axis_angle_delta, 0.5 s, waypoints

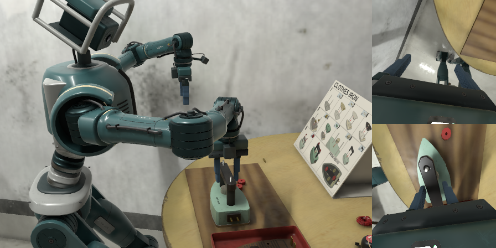R 414 -155 896, 0 1 -100, 100 0 0, 42. L 341 297 1009, 0 1 -100, 0 -100 -1, 110. Base. Camera 203 -1235 1467, 9 93 -35, 99 -10 -4

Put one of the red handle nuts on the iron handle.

right position: 0.7 1.3 4.7; rotation: 0.01 -0.01 1.00 11.8; gripper: 3.4
left position: 0.0 0.0 0.0
base: 0.0 0.0 0.0
